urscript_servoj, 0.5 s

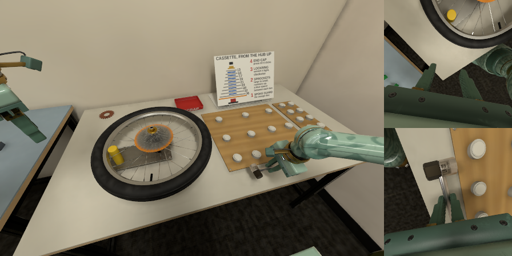R joints 59 89 -78 126 84 -66 -30, 372 -393 54, 24 6 -97, 97 0 24, 12. L joints 119 53 -95 98 148 -124 39, 487 289 307, 0 1 -100, -77 -64 -1, 50. Torso joints 311. Base. Head -14 43. Camera 157 -21 546, 71 -18 -68, -25 -97 0
servoj([1.0356, 1.5574, -1.3604, 2.1938, 1.4673, -1.1470, -0.5151]) # right
rq_move(227) # right
servoj([2.0848, 0.9183, -1.6606, 1.7124, 2.5744, -2.1722, 0.6854]) # left
rq_move(140) # left
set_torso([0.311])
set_base([0.000, 0.000, 0.0000])
set_head([-0.2482, 0.7508])

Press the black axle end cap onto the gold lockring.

servoj([0.9583, 1.5040, -1.4136, 2.1047, 1.3523, -0.9864, -0.5555]) # right
rq_move(255) # right
set_base([0.000, 0.000, -0.0002])
